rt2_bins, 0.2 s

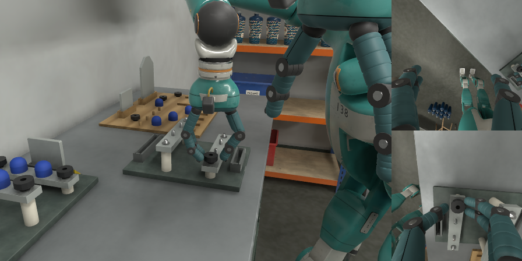R 466 -60 916, -1 -1 -100, 84 -54 0, 29, tips 0 -24 145, 12 22 146, -12 23 147. L 508 232 1076, 0 0 -100, 0 -100 0, 126, tips 0 75 145, 12 -74 147, -12 -74 147. Base. Camera 736 435 1180, -40 -84 -36, -91 42 2

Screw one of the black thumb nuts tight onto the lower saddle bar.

0 128 127 128 128 128 211 194 128 128 128 128 128 128 128 129 128 128 128 128 128 128 128 0 128 128 128 128 128 128 128 128 128 128 128 128
